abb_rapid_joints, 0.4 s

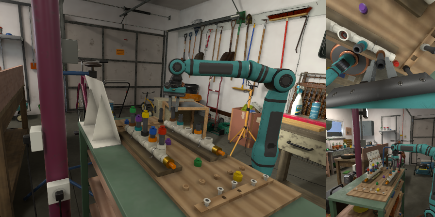R joints 33 -7 98 0 89 109, 503 -282 148, 0 0 -100, 63 -78 0, 25. Camera 1126 525 376, -55 -80 -22, -83 55 6
MoveAbsJ [32.5,-6.9,97.7,-0.1,88.9,108.7], vmax, fine, tool0;
g_MoveTo 25.4;

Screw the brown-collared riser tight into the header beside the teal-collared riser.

MoveAbsJ [32.6,-6.9,97.8,-0.1,89.0,108.7], vmax, fine, tool0;
g_MoveTo 42.4;
